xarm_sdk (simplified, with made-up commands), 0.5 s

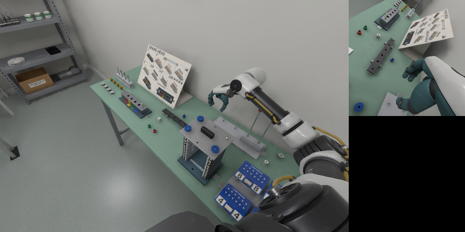R 474 -493 200, 0 1 -100, 97 22 0, 42, tips 15 18 125, 24 75 126, 6 76 125, -10 40 66, -22 39 60. Base. Head -28 45. Camera 66 -44 713, 62 -33 -71, -47 -88 0
arm.set_servo_cartesian([473.9, -492.8, 199.9, -180.0, -0.4, 103.0])
arm.set_gripper_position(374)
arm.move_thumb(14.7, 18.3, 124.5)
arm.move_index(23.9, 75.4, 125.5)
arm.move_middle(6.3, 75.7, 125.0)
arm.move_ring(-9.6, 40.2, 65.9)
arm.move_little(-21.6, 38.8, 59.6)
base.move(0.0, 0.0, 0.0)
head.move(-27.9, 45.1)

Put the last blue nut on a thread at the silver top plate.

arm.set_servo_cartesian([438.1, -484.8, 109.0, -180.3, -0.2, 124.4])
arm.set_gripper_position(375)
arm.move_thumb(14.8, 18.5, 124.5)
arm.move_index(24.2, 75.7, 125.5)
arm.move_middle(6.5, 76.1, 124.6)
arm.move_ring(-9.6, 40.1, 65.9)
arm.move_little(-21.5, 38.8, 59.5)
